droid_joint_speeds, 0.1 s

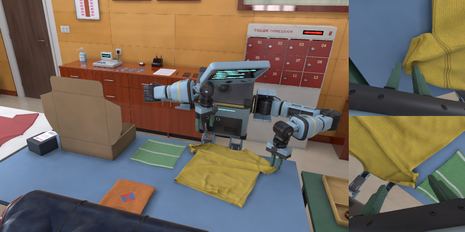R joints 143 23 -79 115 112 -99 40, 393 -52 943, 0 0 -100, 82 -58 1, 89. L joints 131 75 -94 130 90 -89 20, 408 330 788, 1 0 -100, -57 -82 -1, 24. Torso joints 255. Base. Camera 1572 163 1536, -87 -28 -41, -32 95 1

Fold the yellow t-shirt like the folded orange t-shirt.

[0.00, 0.01, 0.00, 0.01, 0.00, 0.00, 0.00, 0.19, 0.19, 0.00, 0.21, -0.09, 0.29, -0.28, -0.09, 0.78, 0.000, 0.000, 0.000, 0.00]
